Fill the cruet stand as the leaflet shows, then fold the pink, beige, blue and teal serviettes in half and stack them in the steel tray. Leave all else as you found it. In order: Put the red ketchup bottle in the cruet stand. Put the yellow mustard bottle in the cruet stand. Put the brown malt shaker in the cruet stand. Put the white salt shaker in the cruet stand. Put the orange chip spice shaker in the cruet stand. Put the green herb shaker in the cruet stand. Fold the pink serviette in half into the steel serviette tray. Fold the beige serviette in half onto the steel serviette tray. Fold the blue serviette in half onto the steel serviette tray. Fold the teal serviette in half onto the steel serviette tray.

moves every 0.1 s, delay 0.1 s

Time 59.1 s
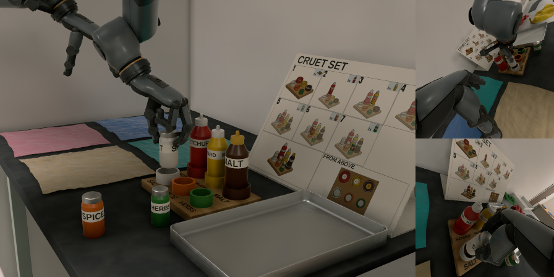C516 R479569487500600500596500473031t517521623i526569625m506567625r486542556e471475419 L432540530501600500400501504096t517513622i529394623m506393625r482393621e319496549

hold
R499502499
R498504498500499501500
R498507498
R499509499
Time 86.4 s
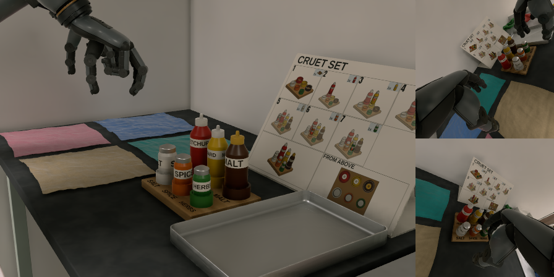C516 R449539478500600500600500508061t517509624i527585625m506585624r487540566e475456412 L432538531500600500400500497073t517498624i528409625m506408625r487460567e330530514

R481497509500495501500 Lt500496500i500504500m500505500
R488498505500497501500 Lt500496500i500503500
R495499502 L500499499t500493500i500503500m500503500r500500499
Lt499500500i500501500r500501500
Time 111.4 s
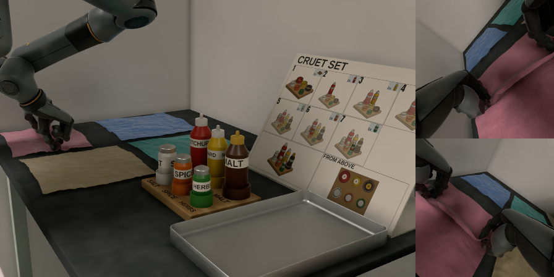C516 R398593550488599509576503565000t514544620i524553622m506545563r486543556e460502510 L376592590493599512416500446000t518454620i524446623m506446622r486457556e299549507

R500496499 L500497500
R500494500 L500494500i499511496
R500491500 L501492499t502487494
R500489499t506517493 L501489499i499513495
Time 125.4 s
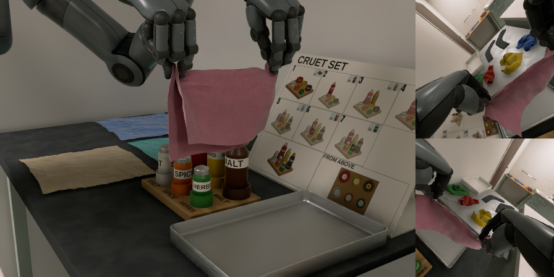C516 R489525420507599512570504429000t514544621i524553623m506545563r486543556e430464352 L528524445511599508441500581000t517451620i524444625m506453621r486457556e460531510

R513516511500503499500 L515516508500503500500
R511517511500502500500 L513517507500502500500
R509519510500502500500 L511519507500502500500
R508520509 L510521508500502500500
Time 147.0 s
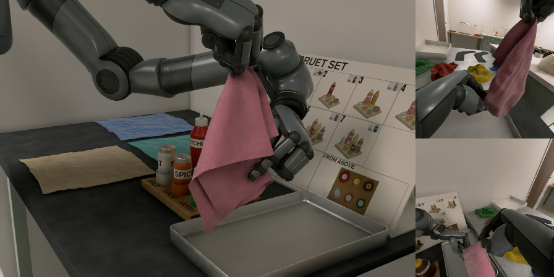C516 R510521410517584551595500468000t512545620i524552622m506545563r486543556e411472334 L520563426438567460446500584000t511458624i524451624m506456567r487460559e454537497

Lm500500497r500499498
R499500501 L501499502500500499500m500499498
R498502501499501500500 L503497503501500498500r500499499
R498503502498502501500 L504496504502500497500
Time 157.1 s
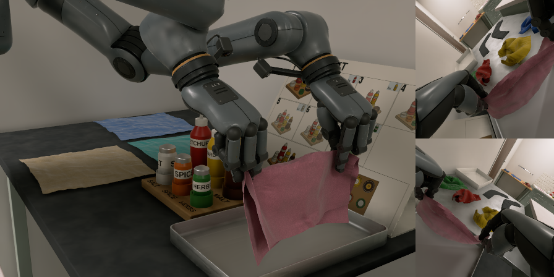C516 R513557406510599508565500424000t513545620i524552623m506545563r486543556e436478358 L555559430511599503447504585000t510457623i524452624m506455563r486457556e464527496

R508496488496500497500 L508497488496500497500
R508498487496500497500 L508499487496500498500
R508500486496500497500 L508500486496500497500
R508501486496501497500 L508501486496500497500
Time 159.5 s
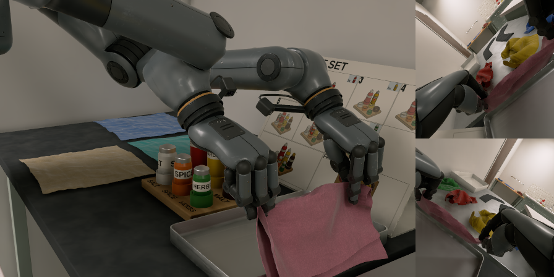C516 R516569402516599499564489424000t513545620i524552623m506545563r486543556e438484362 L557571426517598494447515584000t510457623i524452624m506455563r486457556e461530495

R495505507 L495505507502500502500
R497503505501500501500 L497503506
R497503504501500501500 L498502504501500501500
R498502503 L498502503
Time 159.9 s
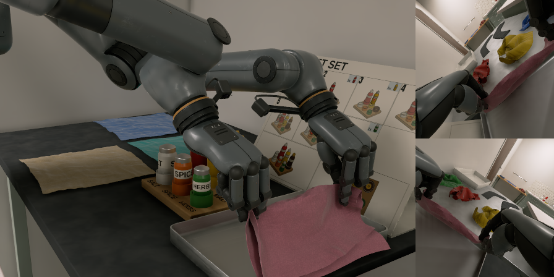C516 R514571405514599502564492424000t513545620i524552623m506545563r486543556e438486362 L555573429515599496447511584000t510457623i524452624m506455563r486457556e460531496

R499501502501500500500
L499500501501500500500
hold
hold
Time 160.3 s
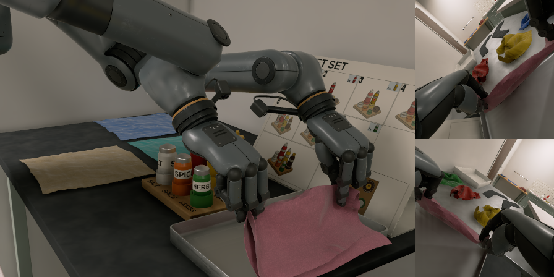C516 R513571405514599503564493424000t513545620i524552623m506545563r486543556e438486362 L555574430514599497447510584000t510457623i524452624m506455563r486457556e460531497

hold
R499501502 L499501501
R498502503 L498503502
R497504505501500501500 L497504504501500501500
R496505506502500501500 L497505506
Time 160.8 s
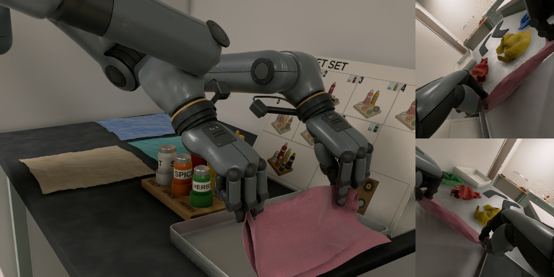C516 R513572407513599503565494424000t513545620i524552623m506545563r486543556e439486363 L554575431514599498447509584000t510457623i524452624m506455563r486457556e459532497

R495507507502500501500 L495506507502500501500
R494508508502500501500e499507500 L494507508502500501500
R494508508502500501500e500509502 L494508509502500502500
R495508509502500501500 L495508509502500502500
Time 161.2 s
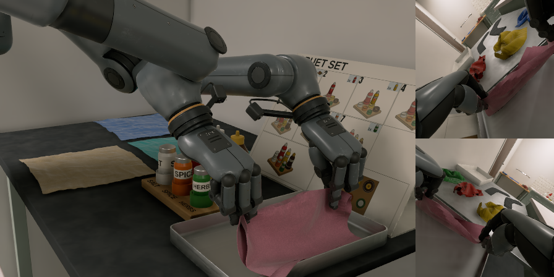C516 R511575410512599506565497424000t513545620i524552623m506545563r486543556e438489363 L552578434513599500447507585000t510457623i524452624m506455563r486457556e458533499

R495508509502500502500 L495508509502500501500
R494509508502500502500 L494508509503500501500
R494508508502500501500 L494507508503500502500
R495508508503500501500 L494506508502500502500
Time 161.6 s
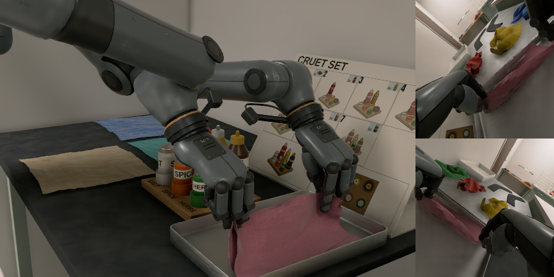C516 R508579414510599509565501424000t513545620i524552623m506545563r486543556e439492364 L550581438510599504447502585000t510457623i524452624m506455563r486457556e457535501

R495509508503500502500 L494507508502500502500
R494509508503500502500 L495507508503500502500
R494509509503500502500 L495507508503500502500
R495508508503500502500 L495507509503500502500
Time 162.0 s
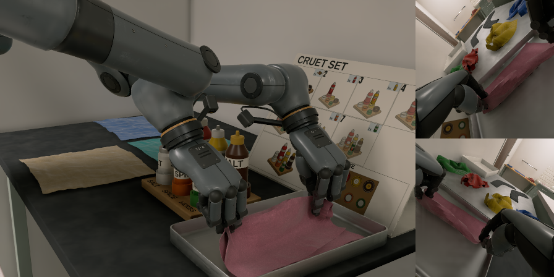C516 R505583418507599514565506424000t513545620i524552623m506545563r486543556e439494365 L547585442507599508447497585000t510457623i524452624m506455563r486457556e455536503

R495508508503500502500 L494507509503500502500
R494508509503500502500 L494507509503500501500
R494507508 L495506508503500501500
R496506507502500501500 L496505507502500501500
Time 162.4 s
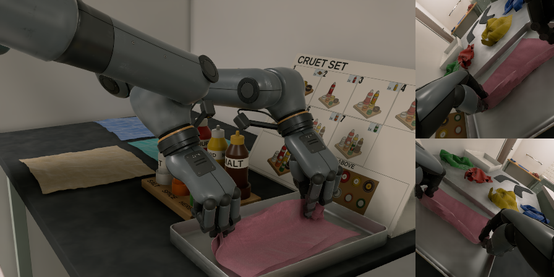C516 R503587422504598518564511424000t513545620i524552623m506545563r486543556e439497367 L545588446505599512447492585000t510457623i524452624m506455563r486457556e454537505

R497505505502500501500 L497504505501500501500
R498503503 L497504504501500501500
R498502503501500501500 L498502502501500501500
L498502502
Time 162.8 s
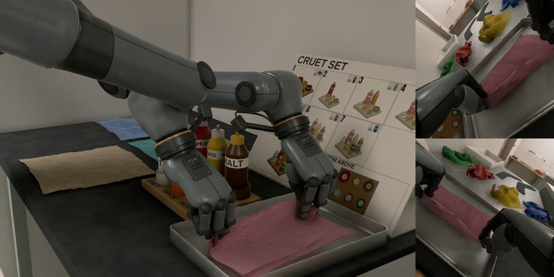C516 R502588423503598520564513424000t513545620i524552623m506545563r486543556e439498367 L544589447504599514447490584000t510457623i524452624m506455563r486457556e454537506

L499501501
hold
hold
hold
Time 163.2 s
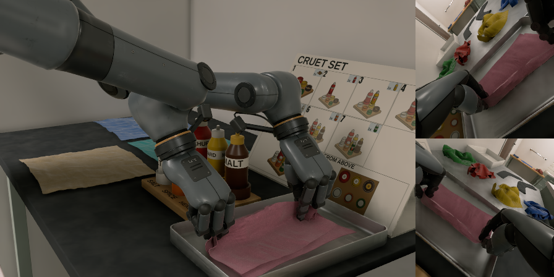C516 R502588424503598520564514425000t513545620i524552623m506545563r486543556e439498367 L543589448503599514447490584000t510457623i524452624m506455563r486457556e454538506

R499500501t507517493 L499499501
R498500502t506511496i499488494m500499502r500499502 Lt508486496i499513494m500500502r500501502
R498499503t505497501i500500499m500498507r500499505 L499499502t506499499i500500499m500501503r500501505
Rt504489503i500506502m500500508r500500507 L499499503t505501500i500497500m500501509r500504507
R499499502t505482503i501513502m500501507r500500507 L499499503t505508501i501491501m500501506r500502507
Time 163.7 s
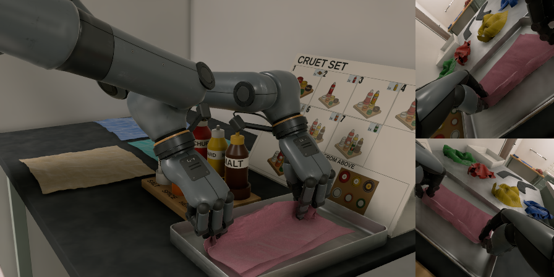C516 R501588425503598520564514424000t514541622i524554623m506543569r487542561e439498367 L543589449503599514447490584000t510457622i524451624m506456567r487459561e453538507

R498499502t504487502i501509502m500500506r500499505 L498499502t508506501i501493501m500500506r500500506
R498499503t501490501i501509501r500498504 L498499502t507511501i501489500m500500504
R498499502t499498500i500502500r500499502 L499499502t502504500i500497500
R498499502t499496500i500505500 L499499502t499507500i500494500
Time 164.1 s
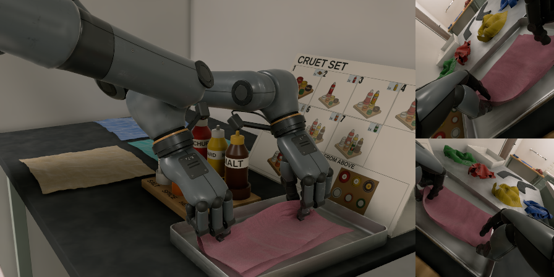C516 R500588426503598520564514425011t517527624i525565625m506543575r487540567e439498368 L542589449503599514447490584002t519467624i525440625m506456574r487460567e452538508

R499499502t499499500i500501500 L498499502t498503500i500498500
R499499503t500495500i500505500 L498499503t499508500i501493500
R499499502t500496500 Lt500509500i501491500
R499499501
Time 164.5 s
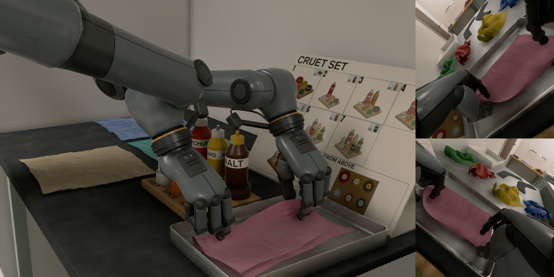C516 R500588426503598520564514424017t517523624i526569625m506543575r487540567e439498368 L542588450503599514447490584012t517474624i525434625m506456575r487459567e452539509

L499500500
hold
hold
R500498500 L499498502502500501500
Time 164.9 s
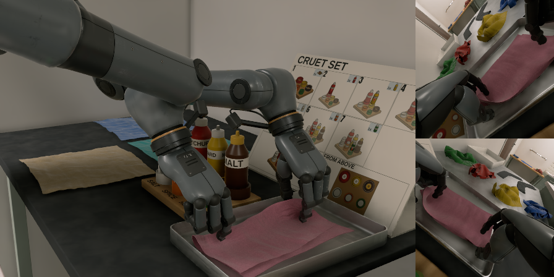C516 R500587426503598520564514425018t517522624i526571625m506543575r487540567e439498368 L541588450503599514447490584019t517478624i526429625m506456575r487459567e452539509

R500495501 L498497504504499502500
R500492501 L496495506505499503500
R500490500 L494495508506500505500
R500489499 L494495509507500505500
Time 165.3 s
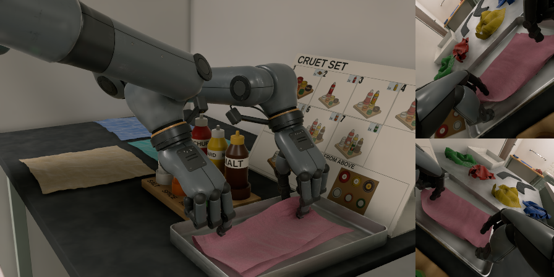C516 R500584427503598520564514425018t517522624i526571625m506543575r487540567e439496367 L540587453499598521448481583019t517478624i526429625m506456575r487459567e453538509

R499489500 L494495509508500505500
R499489500 L495496508508500505500
R500490500 L496497507507500504500
R500493500 L497498505504500503500
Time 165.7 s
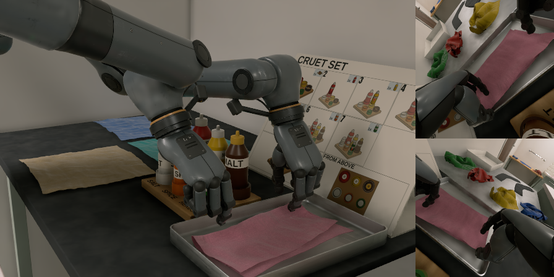C516 R500580427503598520564514424018t517522624i526571625m506543575r487540567e439494366 L537585457492594532449469580018t517478623i526429625m506456575r487459567e455536509

R500496500 L498499503502500502500
L499499502
L499499500501500500500
L500500500
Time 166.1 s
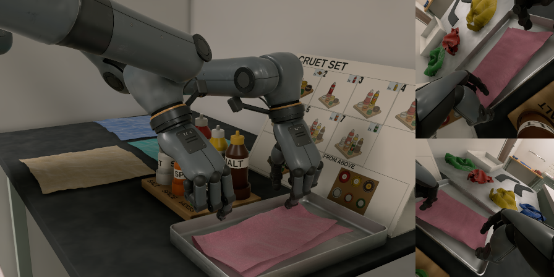C516 R500579427503598520564514425018t517522624i526571625m506543575r487540567e439493366 L537585458491593534450466579019t517478624i526429625m506456575r487459567e456535509

hold
Lt500501500i500499500
L502499497498500499500
L505498494497500498500t500502500i500498500
L508498491495500496500i500499500
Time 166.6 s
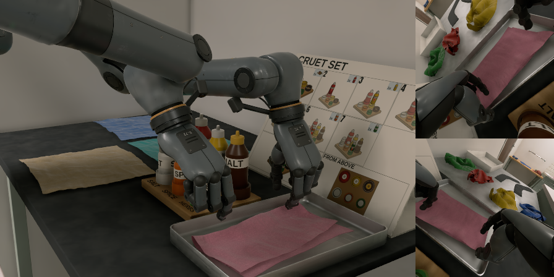C516 R500579427503598520564514424018t517522624i526571625m506543575r487540567e439493366 L537584457491594533450468580020t517478623i526428625m506456575r487459567e456535508

L510497489493501494500t500503500i500498500
L512498488492501493500
L514500486491500493500t500503500i500497500
L515503486491500493500
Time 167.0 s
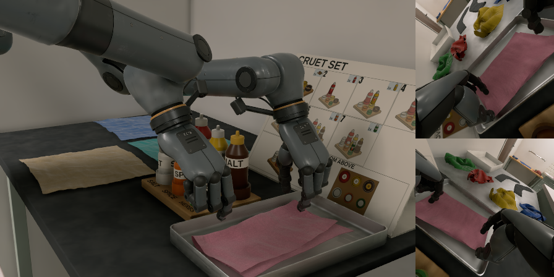C516 R500579427503598520564514424018t517522624i526571625m506543575r487540567e439493366 L543584452500597523448481583023t517481623i526426625m506456575r487459567e456536507

L514505487492500493500t500502500i500498500
L510508490494500495500
L505511494497500497500i500499500
L502510498t500501500
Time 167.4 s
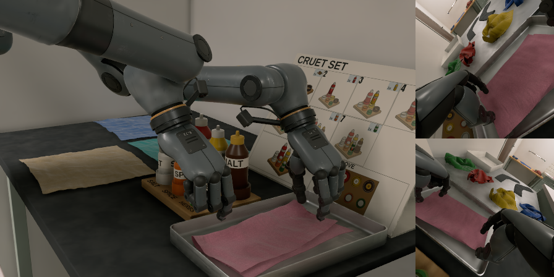C516 R500579426503598520564514424018t517522624i526571625m506543575r487540567e439493366 L548587447508599513447493584026t517483623i526424625m506456575r487459567e455536505

L500506499
L500504500
L500504500
hold
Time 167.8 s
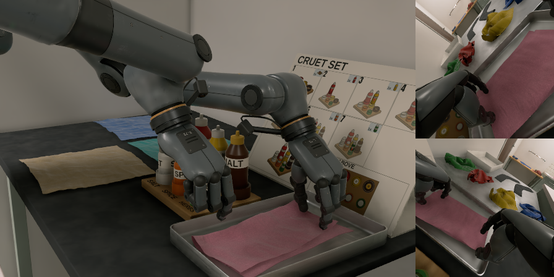C516 R500579427503598520564514425018t517522624i526571625m506543575r487540567e439493366 L549589446509599512446494584027t517484623i526424625m506456575r487459567e455536504

hold
L500502499500501500500
L502502498
L502502497500500500500
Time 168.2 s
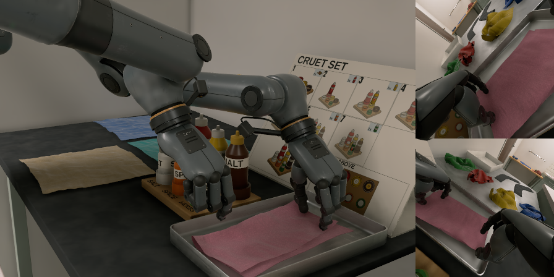C516 R500579427503598520564514424018t517522624i526571625m506543575r487540567e439493366 L549589446509599512447495585027t517484623i526425625m506456575r487459567e456536504

L502502497
L502502497i500497501
L503501497
hold
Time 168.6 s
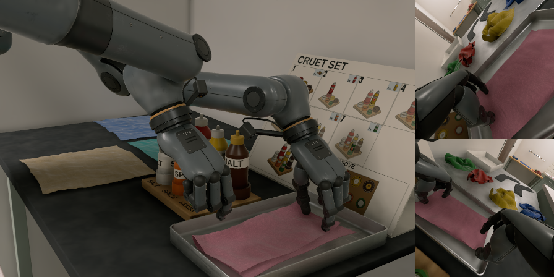C516 R500579427503598520564514425018t517522624i526571625m506543575r487540567e439493366 L550589444509599511447495585027t517484623i526425625m506456575r487459567e457535502

hold
Li500498500
hold
L500502500
L501502499
L501502498
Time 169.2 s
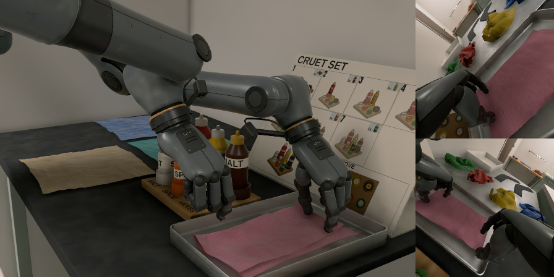C516 R500579427503598520564514425018t517522624i526571625m506543575r487540567e439493366 L550589444509599511447495585027t517484623i526424625m506456575r487459567e457535502

L502502497
L502502497
L502502496
L502502497
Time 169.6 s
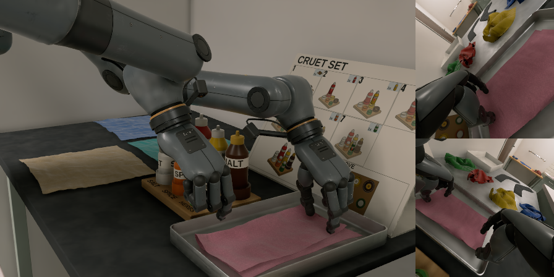C516 R500579427503598520564514424018t517522624i526571625m506543575r487540567e439493366 L551589443509599511447495585027t517484623i526424625m506456575r487459567e458534500

L501500498
L500499499
L500499500i500498500
hold
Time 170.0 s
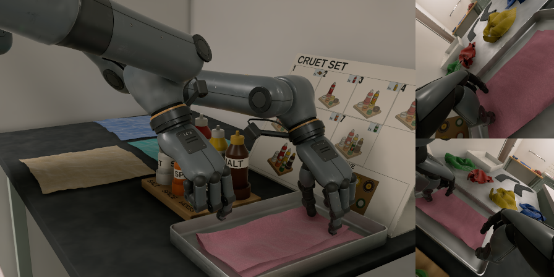C516 R500579427503598520564514424018t517522624i526571625m506543575r487540567e439493366 L551589442509599512447495585028t517484623i526422625m506456575r487459567e458533500

Li500500499
L500499500i500501500
Li500502500
hold
hold
L500499500
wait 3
R499494498499500500500t500499500i500501500 L500493499
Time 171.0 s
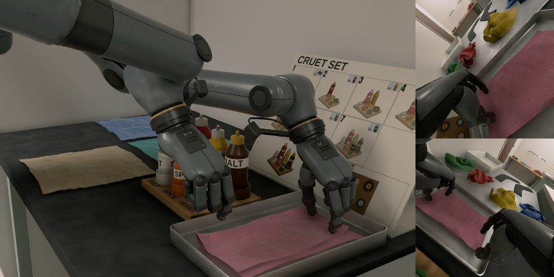C516 R500579426503598520564514424018t517522624i526571625m506543575r487540567e439493366 L552589442509599512447495585027t517484623i526424625m506456575r487459567e458533500

R499488495498499500500t500498500i500502500 L499486498499500500500
R499482492497499499500 L498477498498499500500
R498477491496498499500t500498500i500502500 L497471498
R497471488495498500500 L496464498498499501500
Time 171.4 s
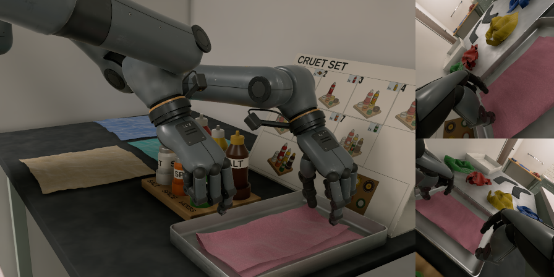C516 R500573424503599517565510425021t516521624i526572625m506543575r487540567e439488363 L551581441509599510446496584027t517484623i526424625m506456575r487459567e458533502

R495468486495498500500t500498500i500502500 L493460498497499501500
R492470485494498500500 L487461498497498501500
R488473486494497500500t500498500 L479464498496497501500
R484475486495497499500 L472468499496497501500
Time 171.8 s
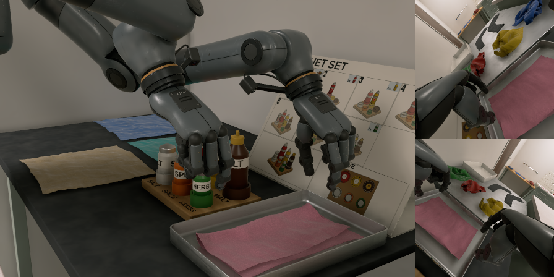C516 R497560417503600509568504427024t516519624i526574625m506543575r487540567e436479358 L547565440508599506444499583027t517484623i526424625m506456575r487459567e457535506

R481478487495497499500t500498500i500501500 L467472501495496501500
R480479487494497499500 L464474501495496501500
R480480487494497499500i500501500 L463475500496496501500
R481481488495497500500i500501500 L466476500496497501500
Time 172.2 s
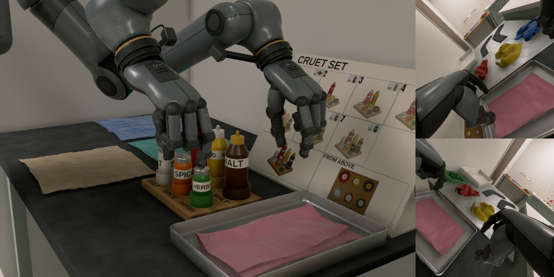C516 R488549410506600500572496430026t516517624i526575625m506543575r487540567e431471352 L530551440507600499439505579027t517484623i526424625m506456575r487459567e449541511

R483483489496497500500i500501500 L469478500496497501500
R487486491496498500500e490492490 L475482500497497501500
R490490494497499500500 L481487500498498501500
R493493496498499500500 L488492500498499501500
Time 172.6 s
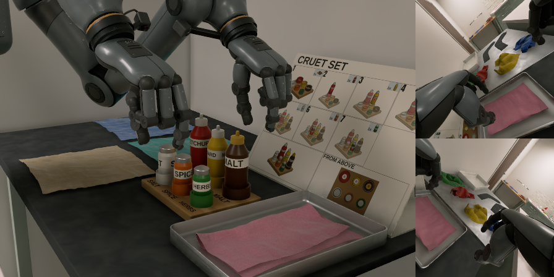C516 R482543406506600495574492433026t516517624i526576625m506543575r487540567e427467348 L519544440507600495436508577027t517484623i526424625m506456575r487459567e444544512

R496496498 L493495500
L496497500
R500500499
hold
